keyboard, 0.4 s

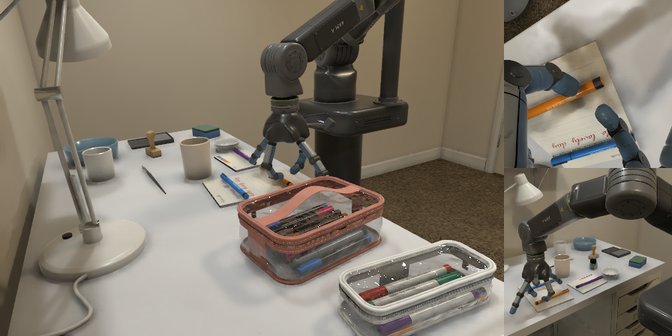R 61 301 755, 0 100 0, -74 0 -67, 28, tips 0 -22 133, 114 0 129, 0 22 133, -115 0 129. Camera 329, -2 34 94, 100 6 0

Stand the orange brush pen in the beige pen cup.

> f4
